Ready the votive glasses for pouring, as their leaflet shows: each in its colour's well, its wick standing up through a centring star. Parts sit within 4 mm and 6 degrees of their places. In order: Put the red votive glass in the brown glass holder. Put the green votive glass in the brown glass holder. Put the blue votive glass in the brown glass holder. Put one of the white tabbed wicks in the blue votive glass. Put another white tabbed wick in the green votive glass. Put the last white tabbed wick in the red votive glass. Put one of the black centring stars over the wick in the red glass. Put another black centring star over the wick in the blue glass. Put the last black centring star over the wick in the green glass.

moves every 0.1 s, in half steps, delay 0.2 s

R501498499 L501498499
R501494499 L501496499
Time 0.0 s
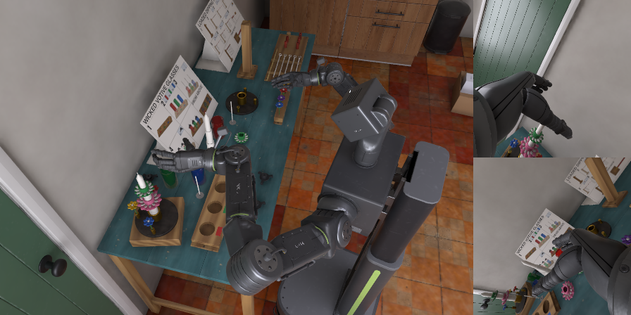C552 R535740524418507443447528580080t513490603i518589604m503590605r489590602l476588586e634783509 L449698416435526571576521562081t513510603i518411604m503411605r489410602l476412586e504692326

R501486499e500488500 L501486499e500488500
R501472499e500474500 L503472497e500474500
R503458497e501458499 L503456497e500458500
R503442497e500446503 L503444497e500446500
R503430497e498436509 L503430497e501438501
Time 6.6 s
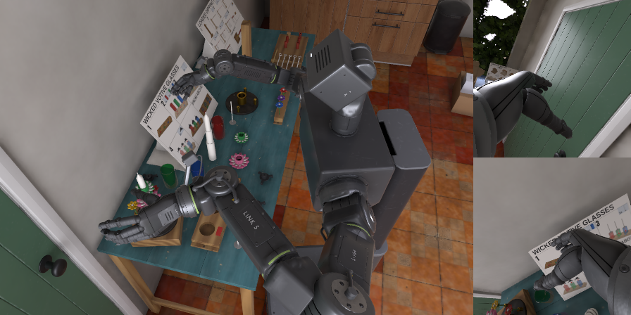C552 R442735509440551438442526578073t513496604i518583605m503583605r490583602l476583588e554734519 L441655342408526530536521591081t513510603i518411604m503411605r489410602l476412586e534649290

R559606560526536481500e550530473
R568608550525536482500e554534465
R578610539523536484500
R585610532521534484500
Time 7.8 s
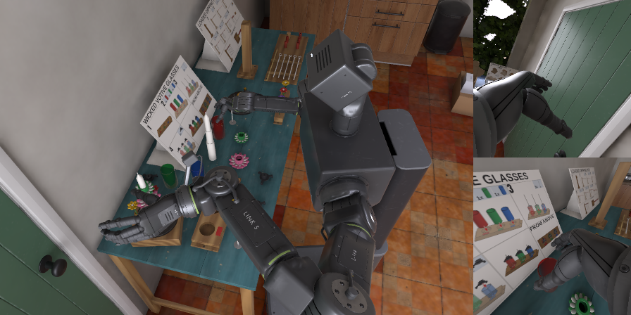C552 R473784531439579495495502600073t513496604i518583605m503583605r490583602l476583588e576750498 L441655342408526530536521591081t513510603i518411604m503411605r489410602l476412586e534649290

hold
hold
R503500500
hold
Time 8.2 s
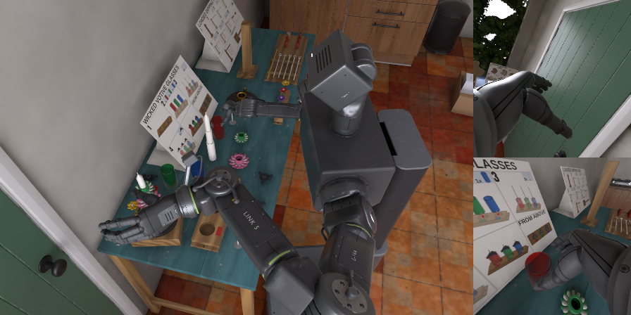C552 R476787532441581500499500600073t513496604i518583605m503583605r490583602l476583588e577751496 L441655342408526530536521591081t513510603i518411604m503411605r489410602l476412586e533649290

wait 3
R503498500
hold
hold
R499504499
R494512497
R489524498
R483532498
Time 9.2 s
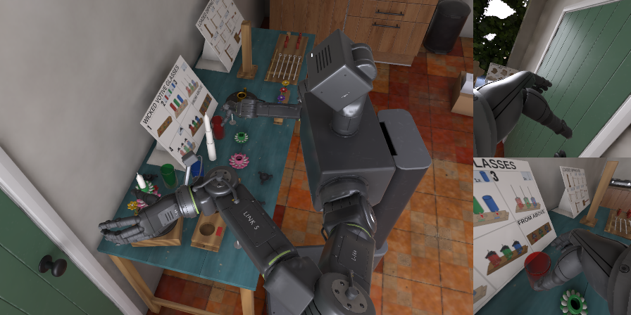C552 R476788532441581500499500600073t513496604i518583605m503583605r490583602l476583588e577751496 L441655342408526530536521591081t513510603i518411604m503411605r489410602l476412586e534649290

R480538498
R479538497e473512494
R483534498
R486528498
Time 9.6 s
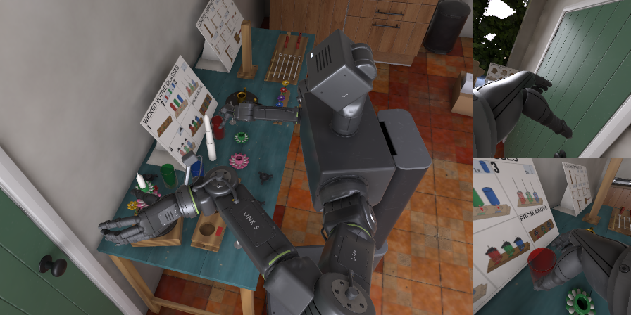C552 R473793532441581500499500600073t513496604i518583605m503583605r490583602l476583588e573753494 L441655342408526530536521591081t513510603i518411604m503411605r489410602l476412586e534649290

hold
R496508499
hold
Rt500503500i500497500m500497500r500498500l501488504
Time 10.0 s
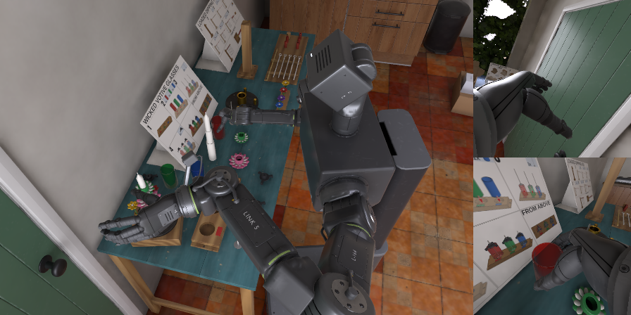C552 R471797532441581500499500600073t513496604i518583605m503583605r490583602l476583588e571754494 L441655342408526530536521591081t513510603i518411604m503411605r489410602l476412586e534649290

Rt500505500i500495500m500495500r500495500l501485504
Rt500505500i500495500m500495500
Rt500505500i500495500m500495500r500495500l500493501
Rt500505500i500495500m500495500r500495500l500496500
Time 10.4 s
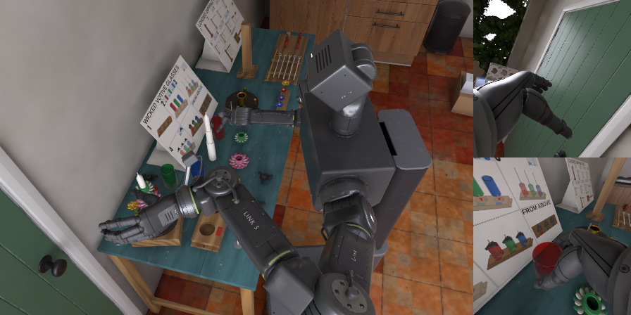C552 R470797531441581500499500600064t513501604i518577605m503578605r490578602l477569592e571754494 L441655342408526530536521591081t513510603i518411604m503411605r489410602l476412586e534649290

Rt500505500i500495500m500495500r500495500l500496500
Rt500505500i500495500m500495500r500495500
Rt500505500i500501500m500495500r500495500l500496500
Rt500505500m500495500r500495500
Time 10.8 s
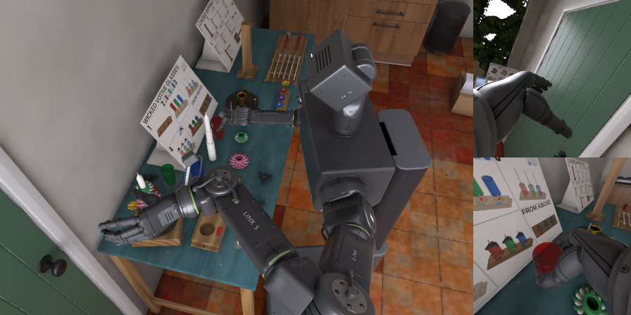C552 R470797532441581500499500600053t513506604i518573605m503572605r490572602l477564592e571754494 L441655342408526530536521591081t513510603i518411604m503411605r489410602l476412586e534649290

Ri500497500m500499500r500495500l500505500
Rt500514499i500491500m500496499
Rt501524496i500485499m500493499
Rt501527495i499485499m500491499
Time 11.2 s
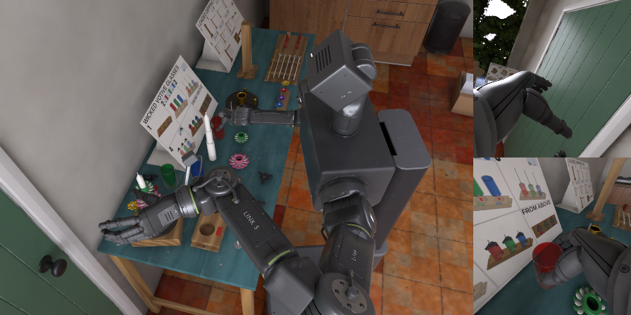C552 R470797532441581500499500600051t513508604i518573605m503572605r490567602l477567592e571754494 L441655342408526530536521591081t513510603i518411604m503411605r489410602l476412586e534649290

Rt502527494i499484498m500489498
Ri499483498r500498500l500498500
hold
hold
Rt501527494r500496499
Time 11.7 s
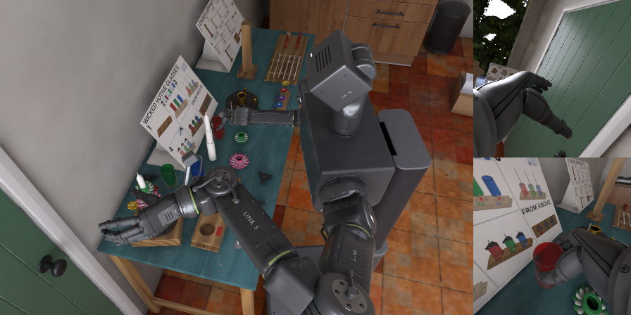C552 R470797532441581500499500600049t513510604i518572605m503572605r490566602l477567592e571754494 L441655342408526530536521591081t513510603i518411604m503411605r489410602l476412586e534649290

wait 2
R503490500
R504478498
R508458494500498500500
R516444482500494500500
R535436462500486500500
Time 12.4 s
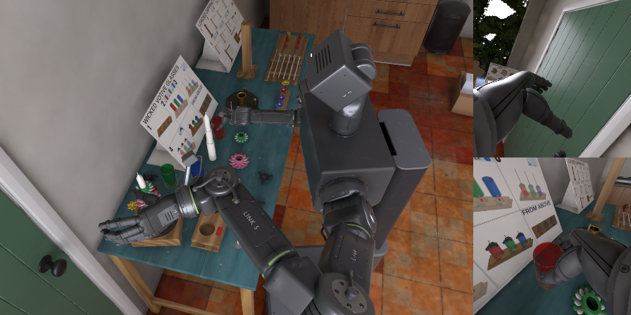C552 R471796531441581500499500600049t513510604i517572605m503571605r489565602l477567592e571754494 L441655342408526530536521591081t513510603i518411604m503411605r489410602l476412586e534649290

R553438440500478500500e574464514
R566446417500470500500e590456509
R568454400500464500500e592452503
R553466383500460500500e576460497
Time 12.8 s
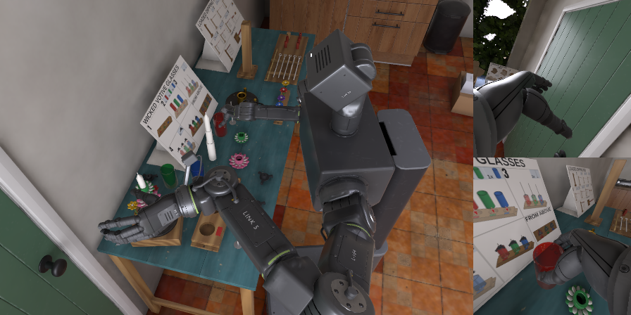C552 R476787526441581495492500600049t513510604i517572605m503571605r489565602l477567592e581749496 L441655342408526530536521591081t513510603i518411604m503411605r489410602l476412586e534649290

R533476370500458500500e554472495
R512484361497456500500
R500490356497456500500
R491494353497456500500e496504496
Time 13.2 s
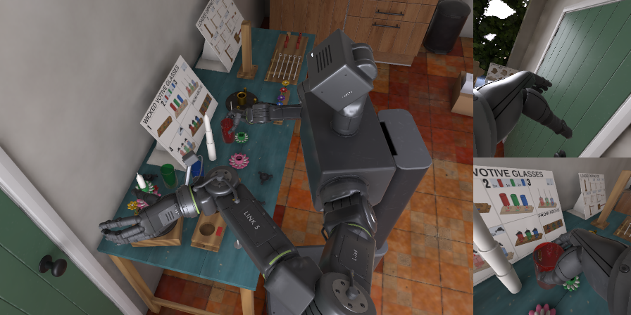C552 R483782508444581484472499596049t513510604i517572605m503571605r489565602l477567592e591745495 L441655342408526530536521591081t513510603i518411604m503411605r489410602l476412586e533649290

R490494352499454501500e486510498
R487494352499454501500e477516498
R488494350499454501500e469522496
R487494352500456500500e460526493
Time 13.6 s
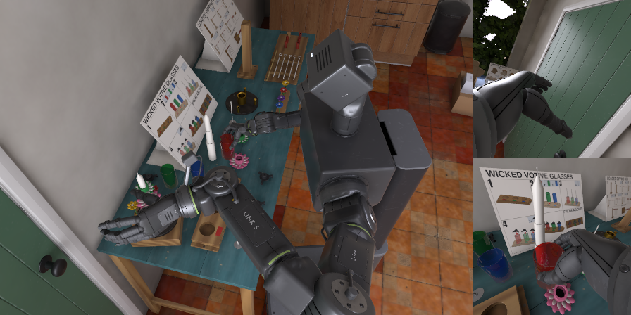C552 R482781485449581471451500587049t513510604i517572605m503571605r489565602l477567592e590746494 L441655341408526530536521591081t513510603i518411604m503411605r489410602l476412586e533649290

R486496351500456500500e453530489
R484496352500454500500e444534487
R481498352497454500500t500527494m501489498e437536483
R473504355497452500500e424538479
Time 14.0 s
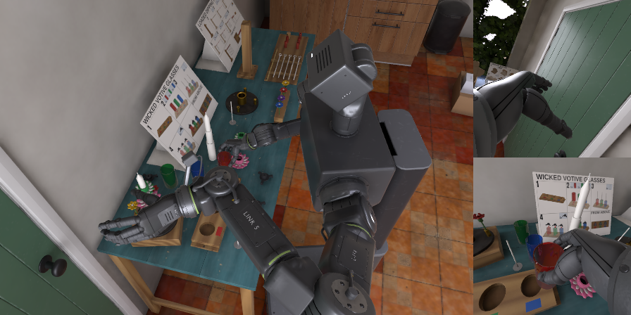C552 R480780462457581461432500574049t513510604i517572605m503571605r489565602l477567592e583751492 L441655341408526530536521591081t513510603i518411604m503411605r489410602l476412586e533649290

R465512358497452500500e413540477
R454518362499452501500e400538473
R445524365500452500500
R441526369500452500500
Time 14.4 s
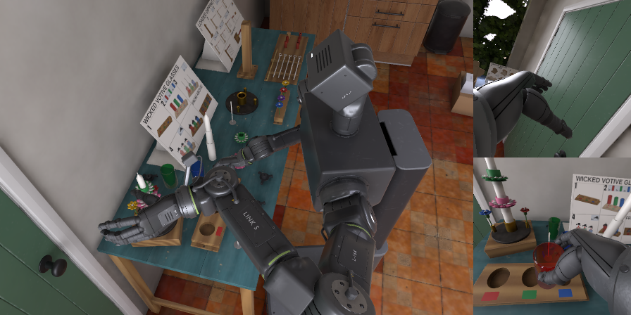C552 R474782437469581450415500553049t512510604i517572605m503571605r489565602l477567592e571757488 L441655341408526530536521591081t513510603i518411604m503411605r489410602l476412586e533649290

R443526376500454500500
R454522400499462501500
R465514426499472501500
R478508456
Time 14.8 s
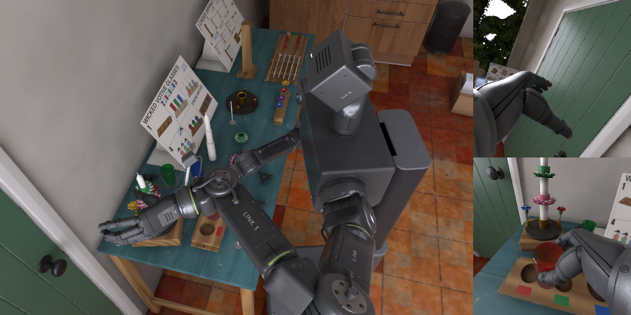C552 R467786419481581445406500534049t512510604i517572605m503571605r489565602l477567592e555761482 L441655341408526530536521591081t513510603i518411604m503411605r489410602l476412586e534649290

hold
hold
R500498497500498500500
hold
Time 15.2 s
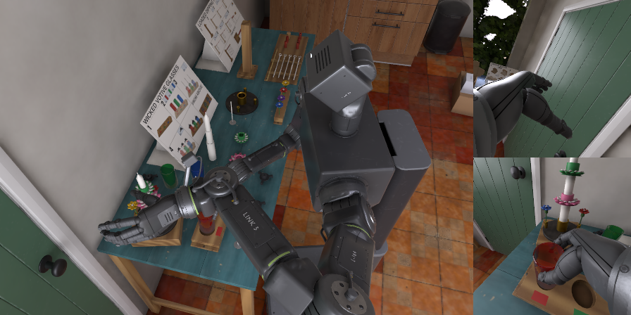C552 R463788412486581443403500525049t512510604i517572605m503571605r489565602l477567592e550762480 L441655341408526530536521591081t513510603i518411604m503411605r489410602l476412586e534649290

hold
hold
R502502504
R502506504
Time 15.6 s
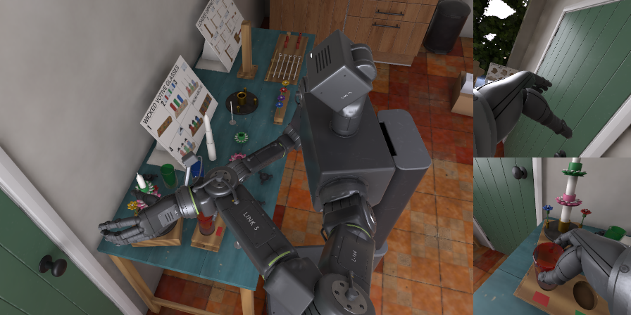C552 R463788412486581443403500524049t512510604i517572605m503571605r489565602l477567592e549762480 L441655341408526530536521591081t513510603i518411604m503411605r489410602l476412586e534649290

R500510506
R500510506
R500512506
R502514504
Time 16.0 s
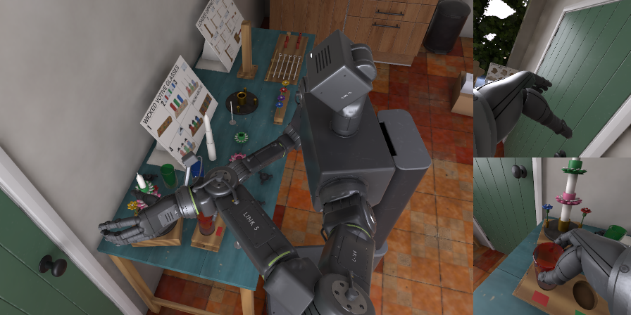C552 R463789412486581443403500524049t512510604i517572605m503571605r489565602l477567592e550762480 L441655341408526530536521591081t513510603i518411604m503411605r489410602l476412586e534649290

R501514501
R501514501
R503512500
R501514501
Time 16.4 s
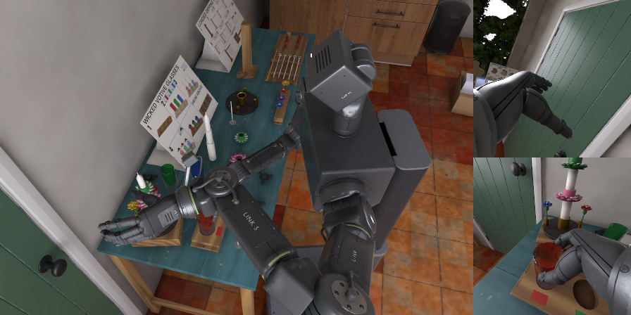C552 R463791412486581443403500524049t512510604i517572605m503571605r489565602l477567592e550762480 L441655341408526530536521591081t513510603i518411604m503411605r489410602l476412586e534649290

R501514501
R501514501
R503512503
R503510503
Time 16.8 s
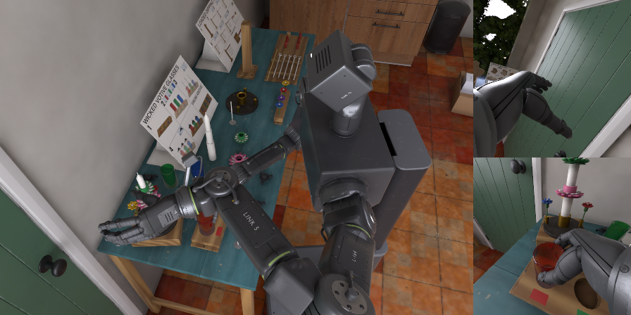C552 R463794412486581443403500524049t512510604i517572605m503571605r489565602l477567592e551762480 L441655341408526530536521591081t513510603i518411604m503411605r489410602l476412586e534649290

hold
R501504501
hold
hold
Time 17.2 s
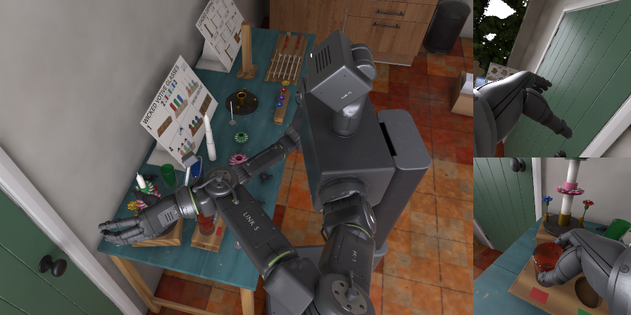C552 R463795412486581443403500524049t512510604i518572605m503571605r489565602l477567592e551762480 L441655341408526530536521591081t513510603i518411604m503411605r489410602l476412586e534649290

hold
Rt501514498i500492499m501495499r500499500
Rt499500500i500499500m500499500r500500501
Rt500499500i500501500m500501500r500501500l500501500
Rt500499500i500502500m500502500r500502500l500502500
R503500500t500499500i500502500m500502500r500503499l500503500
Rt500498500i500503500m500503500r500503500l500504500
Rt500490500i500508500m500508500r500511500l500508499
Rt500491500i500507500r500511500l500508499
Rt500494500i500503500m500504500r500509500
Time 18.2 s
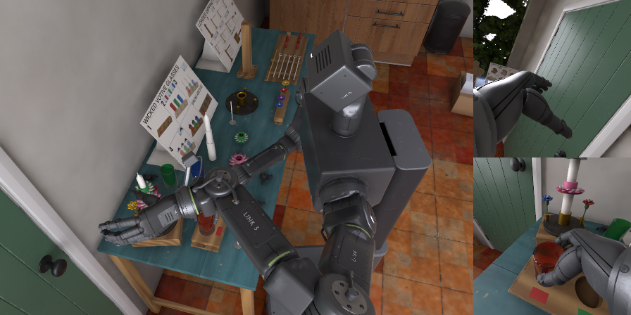C552 R463795412486581443403500524056t513506604i518576605m503575605r489569602l477571592e551762480 L441655341408526530536521591081t513510603i518411604m503411605r489410602l476412586e534649290

Ri500498500m500499500l500504498
hold
Rm500499500
hold
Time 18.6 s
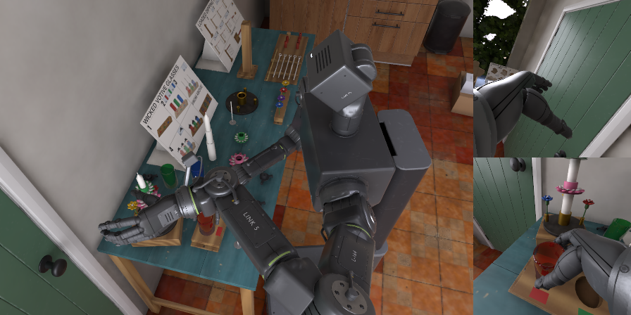C552 R463795412486581443403500524067t513500605i518579605m503579605r489580602l477577591e551762480 L441655341408526530536521591081t513510603i518411604m503411605r489410602l476412586e534649290

Rt500501500
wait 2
R502490504e495496512
R503478508
R506460517
R507444522t500497500i500503500m500502500r500502500l499505498
R501434531500506500500t500496500i500504500m500503500r500504500
R493430537500514500500m500503500l499505498
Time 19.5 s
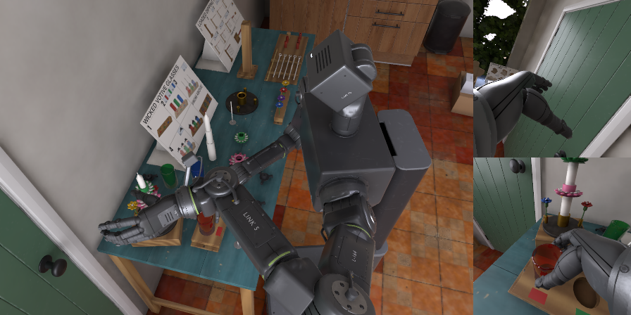C552 R463792414486581443403500524067t513500605i518579605m503579605r489580602l477577591e550761483 L441655341408526530536521591081t513510603i518411604m503411605r489410602l476412586e534649290

R482434543500526500500
R469440548500536500500l500502499
R461446551500544500500
R457448553500548500500e483512460
